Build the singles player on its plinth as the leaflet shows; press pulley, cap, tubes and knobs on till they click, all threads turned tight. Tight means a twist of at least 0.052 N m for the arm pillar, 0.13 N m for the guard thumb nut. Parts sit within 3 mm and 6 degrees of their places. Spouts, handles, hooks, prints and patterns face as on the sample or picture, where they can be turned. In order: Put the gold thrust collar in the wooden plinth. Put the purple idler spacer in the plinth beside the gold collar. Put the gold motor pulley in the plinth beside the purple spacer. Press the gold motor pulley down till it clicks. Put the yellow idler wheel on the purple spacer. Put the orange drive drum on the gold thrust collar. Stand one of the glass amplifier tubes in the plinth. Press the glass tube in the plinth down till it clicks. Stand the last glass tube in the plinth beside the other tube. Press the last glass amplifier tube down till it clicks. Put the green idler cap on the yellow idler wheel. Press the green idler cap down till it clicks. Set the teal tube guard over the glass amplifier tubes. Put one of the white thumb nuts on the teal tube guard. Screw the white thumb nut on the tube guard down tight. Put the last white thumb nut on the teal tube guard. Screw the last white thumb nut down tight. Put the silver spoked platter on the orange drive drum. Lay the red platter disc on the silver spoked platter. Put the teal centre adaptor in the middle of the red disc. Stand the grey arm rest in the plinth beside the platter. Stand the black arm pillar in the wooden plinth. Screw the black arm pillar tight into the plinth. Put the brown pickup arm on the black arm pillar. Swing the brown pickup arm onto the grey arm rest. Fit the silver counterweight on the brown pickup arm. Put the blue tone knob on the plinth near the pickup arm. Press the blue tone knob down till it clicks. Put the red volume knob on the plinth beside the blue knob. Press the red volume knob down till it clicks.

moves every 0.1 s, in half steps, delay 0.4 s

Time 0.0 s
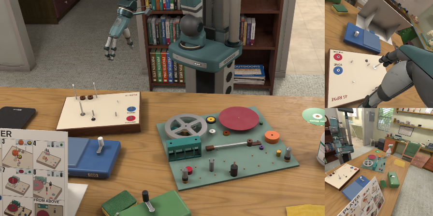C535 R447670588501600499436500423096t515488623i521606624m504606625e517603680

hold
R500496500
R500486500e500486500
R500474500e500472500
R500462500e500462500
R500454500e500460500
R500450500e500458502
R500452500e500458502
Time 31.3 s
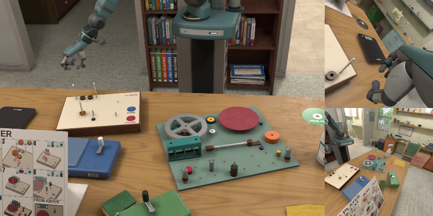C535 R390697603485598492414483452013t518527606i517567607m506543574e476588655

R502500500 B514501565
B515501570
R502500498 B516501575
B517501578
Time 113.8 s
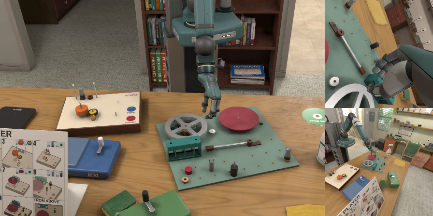C535 R529702519474596491533501406026t515526625i524568626m506567626e529584607

R602508451500484498500
R602508451500484500500
R600508449498486500500
R598508450498486498500
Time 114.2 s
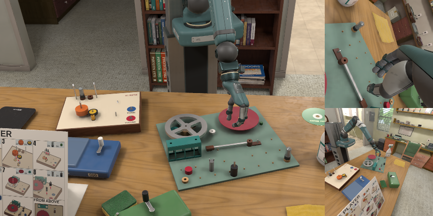C535 R550704508476596488546501411026t515526625i524568626m506567626e538591601

R596508452498488498500
R589508457500490500500
R565516469500492500500
R537524482
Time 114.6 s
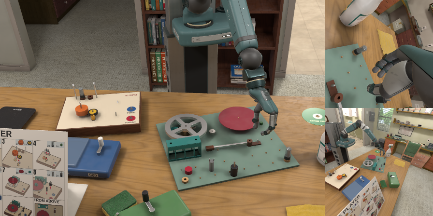C535 R572706497477596485556501417026t515526625i524568626m506567626e547601595

R515516493498498498500
hold
R500500502
hold
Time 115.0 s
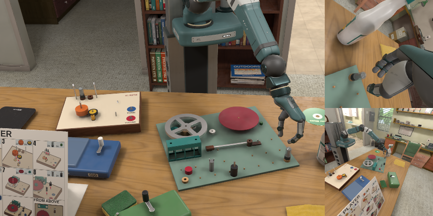C535 R590709487478596484563501422026t515526625i524568626m506567626e556616589

R500502500
R502514500
R502528500
R502534500
